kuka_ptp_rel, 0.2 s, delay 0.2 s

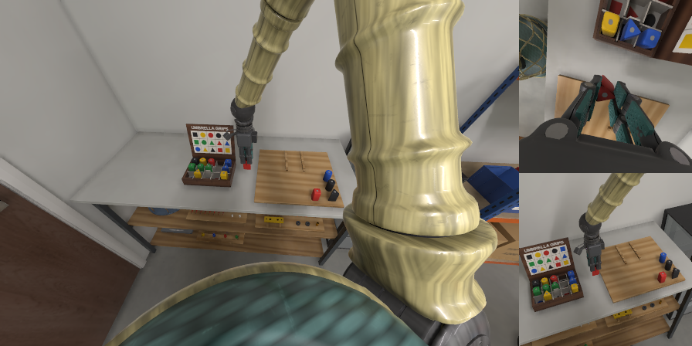R joints 145 6 5 112 -14 -34 130, 688 -221 151, 0 0 -100, 88 -48 0, 24. Torso joints 611. Base. Head -24 46. Camera 124 -33 661, 64 -28 -72, -41 -91 0

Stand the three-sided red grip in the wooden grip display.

PTP_REL {A1 -2.22, A2 -2.56, A3 2.10, A4 -4.59, A5 1.33, A6 -2.24, A7 1.64}
GRIP(18.2)
